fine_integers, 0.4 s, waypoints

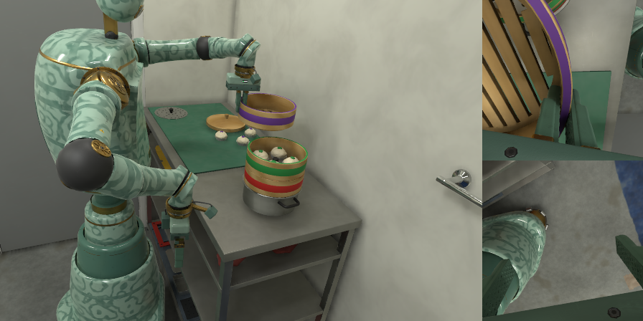R 239 -380 892, -1 0 -100, 1 -100 0, 110. L 462 22 1153, 0 0 -100, -100 -2 0, 8. Base. Camera 208 -1126 1579, 21 86 -47, 98 -18 10
23925,-38021,89239,31368,133,-135,11000,46231,2237,115332,-22375,22039,53,780,0,0,0

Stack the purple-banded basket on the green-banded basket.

23833,-38020,89213,31404,3,0,11000,47356,-8142,115332,-20558,23737,-201,0,-12,46,0
